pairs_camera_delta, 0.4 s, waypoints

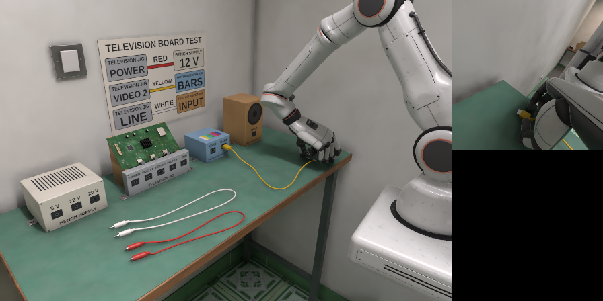R 330 37 1147, 17 79 58, 88 15 -46, 11, tips 24 47 155, 23 97 161, 9 62 106, -14 57 94, -30 56 84. Base. Camera 508, 0 -91 -41

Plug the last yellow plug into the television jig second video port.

position x=-1 y=+4 z=+4 rotation rx=+1.5 ry=-1.2 rz=+2.7 grip=-5 thumb thumb_x=+0 thumb_y=+1 thumb_z=+0 index index_x=+2 index_y=-11 index_z=-4 middle middle_x=+0 middle_y=+0 middle_z=+0 ring ring_x=+0 ring_y=+0 ring_z=+0 little little_x=+1 little_y=+0 little_z=+0 | base forward=+0 left=+0 turn_left=+0.0
